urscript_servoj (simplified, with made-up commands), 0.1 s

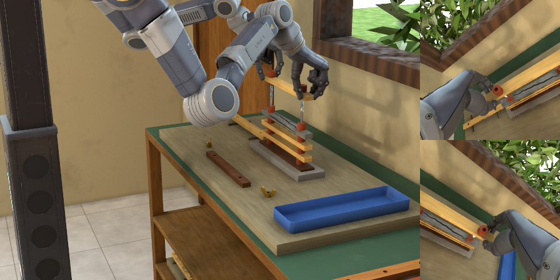R joints 23 36 -46 93 13 -84 31, 560 -120 253, -2 7 -100, 100 -3 -2, 19, tips 15 30 124, 23 64 125, 6 64 125, -11 43 56, -22 42 50. L joints 33 51 -70 90 28 -76 43, 567 110 252, -3 -7 -100, -100 3 2, 19, tips 15 -30 124, 24 -64 125, 6 -64 126, -10 -43 56, -22 -42 51. Torso joints 742. Base. Camera -256 -1491 675, 35 88 -32, 93 -38 -2
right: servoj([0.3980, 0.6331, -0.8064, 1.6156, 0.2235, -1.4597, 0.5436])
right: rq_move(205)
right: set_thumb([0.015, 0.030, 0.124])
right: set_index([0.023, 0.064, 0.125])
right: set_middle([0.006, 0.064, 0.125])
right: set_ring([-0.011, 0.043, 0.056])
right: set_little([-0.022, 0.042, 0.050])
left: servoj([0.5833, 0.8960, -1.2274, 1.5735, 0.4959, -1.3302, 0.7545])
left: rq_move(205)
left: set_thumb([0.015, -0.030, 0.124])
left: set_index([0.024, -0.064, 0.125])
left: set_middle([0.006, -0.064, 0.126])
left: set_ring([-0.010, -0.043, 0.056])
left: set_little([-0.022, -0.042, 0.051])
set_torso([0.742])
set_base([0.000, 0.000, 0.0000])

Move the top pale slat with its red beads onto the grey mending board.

right: servoj([0.4014, 0.6271, -0.8077, 1.6295, 0.2206, -1.4681, 0.5439])
right: rq_move(243)
right: set_thumb([0.016, 0.046, 0.119])
right: set_index([0.023, 0.055, 0.123])
right: set_middle([0.006, 0.055, 0.122])
right: set_ring([-0.010, 0.043, 0.056])
left: servoj([0.5890, 0.8933, -1.2289, 1.5883, 0.4938, -1.3398, 0.7577])
left: rq_move(244)
left: set_thumb([0.016, -0.047, 0.120])
left: set_index([0.023, -0.056, 0.123])
left: set_middle([0.005, -0.055, 0.122])
left: set_little([-0.021, -0.042, 0.052])
set_base([0.000, 0.000, -0.0002])
